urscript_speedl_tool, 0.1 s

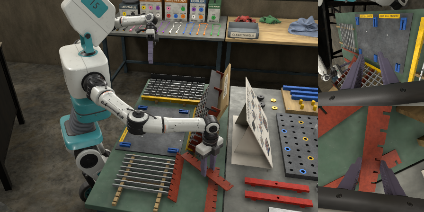R 198 1036 1052, 1 100 -1, 77 0 64, 45. L -68 776 1689, -3 71 -70, 3 70 71, 34. Base. Camera 1082, -1 54 84, 100 2 0

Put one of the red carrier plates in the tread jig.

speedl(in_tool([0.036, -0.090, -0.195, 0.00, 0.00, 0.00]), a=5) # right
rq_move(186) # right
speedl(in_tool([0.005, 0.000, 0.001, 0.00, 0.00, 0.00]), a=5) # left
rq_move(187) # left
set_base([0.000, 0.000, 0.00])
